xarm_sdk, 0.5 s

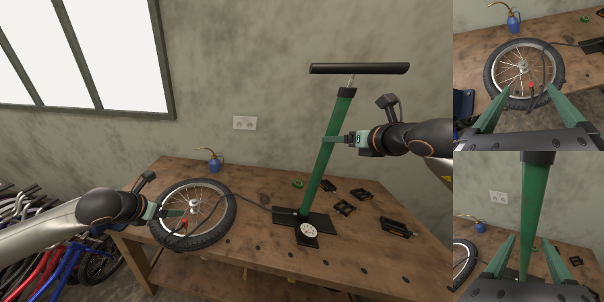R 625 -227 417, 89 18 -41, 20 -98 0, 56. L 426 275 209, 65 -10 -75, -15 -99 0, 80. Camera 129 19 612, 86 18 -48, 21 -98 0
right.set_servo_cartesian([624.7, -227.1, 417.0, 179.4, -65.5, 12.2])
right.set_gripper_position(595)
left.set_servo_cartesian([425.9, 275.3, 208.8, 179.7, -41.0, -8.6])
left.set_gripper_position(847)

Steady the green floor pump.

right.set_servo_cartesian([653.9, -222.7, 416.6, 179.3, -65.6, 12.4])
right.set_gripper_position(590)
left.set_servo_cartesian([425.7, 275.3, 208.8, 179.6, -41.0, -8.6])
left.set_gripper_position(850)
